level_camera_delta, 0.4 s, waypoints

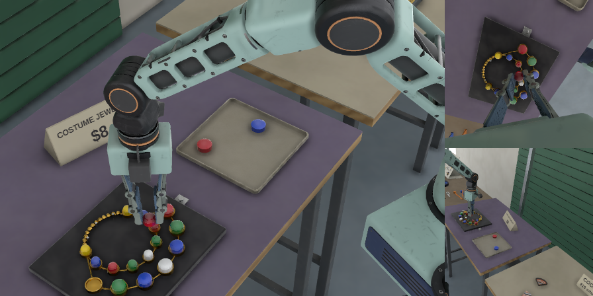R -127 951 798, 1 100 0, 100 -1 4, 22. Base. Camera 1041, 0 71 71, 100 0 0

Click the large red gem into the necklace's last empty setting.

R435508429500500501478
